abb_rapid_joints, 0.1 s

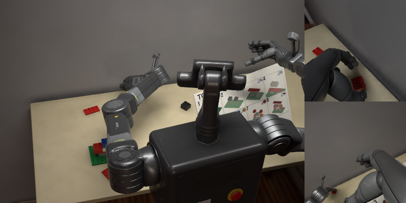R joints 14 57 48 136 81 -86 88, 371 -336 383, 51 74 -43, 82 -57 -1, 96, tips 15 -12 123, 21 106 124, 4 106 125, -13 107 122, -28 104 102. L joints 77 -7 -83 44 25 -82 133, 685 -14 51, 44 -20 -87, -41 -91 0, 60, tips 15 -9 124, 24 -84 126, 6 -84 125, -10 -40 66, -21 -39 60. Torso joints 249. Base. Camera -701 433 1297, 69 -26 -67, -33 -94 3
T_ROB_R: MoveAbsJ [13.8,57.1,47.7,136.4,81.1,-86.1,87.6], vmax, fine, tool0;
T_ROB_R: g_MoveTo 96.0;
T_ROB_R: Set_thumb [14.9,-12.0,123.1];
T_ROB_R: Set_index [21.1,105.6,124.2];
T_ROB_R: Set_middle [3.9,106.3,125.3];
T_ROB_R: Set_ring [-12.5,106.7,121.6];
T_ROB_R: Set_little [-28.2,104.4,102.2];
T_ROB_L: MoveAbsJ [77.2,-7.4,-82.8,44.1,25.4,-81.5,133.0], vmax, fine, tool0;
T_ROB_L: g_MoveTo 59.9;
T_ROB_L: Set_thumb [14.6,-9.3,124.1];
T_ROB_L: Set_index [24.0,-84.3,125.7];
T_ROB_L: Set_middle [6.5,-84.2,125.1];
T_ROB_L: Set_ring [-9.6,-40.3,66.1];
T_ROB_L: Set_little [-21.4,-39.0,59.6];
Set_torso [249.2];
Set_base [0.0,0.0,0.0];

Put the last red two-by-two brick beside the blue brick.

T_ROB_L: MoveAbsJ [75.9,-7.9,-83.2,42.9,24.6,-80.2,133.6], vmax, fine, tool0;
T_ROB_L: g_MoveTo 53.5;
T_ROB_L: Set_thumb [14.6,-13.8,124.1];
T_ROB_L: Set_index [24.0,-81.2,124.7];
T_ROB_L: Set_middle [6.5,-80.2,125.0];
T_ROB_L: Set_ring [-9.6,-40.3,66.2];
T_ROB_L: Set_little [-21.2,-39.0,59.7];
Set_base [-0.2,0.2,0.0];
